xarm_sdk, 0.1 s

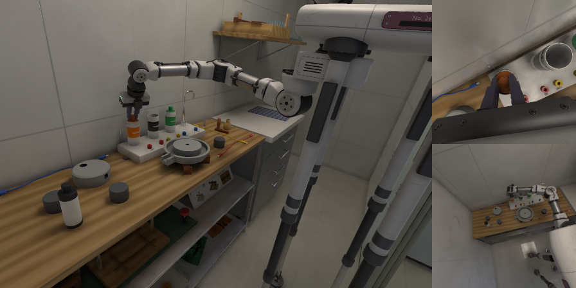R 846 266 975, 38 -10 -92, -27 -96 -1, 20. Base. Camera 24 861 1325, 48 -77 -43, -82 -57 10
arm.set_servo_cartesian([846.0, 266.2, 975.2, -179.6, -23.5, -16.0])
arm.set_gripper_position(154)
base.move(0.0, 0.0, 0.0)

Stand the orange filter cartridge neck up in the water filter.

arm.set_servo_cartesian([846.1, 266.2, 974.2, -179.7, -23.4, -16.0])
arm.set_gripper_position(324)
base.move(0.1, 0.1, 0.0)
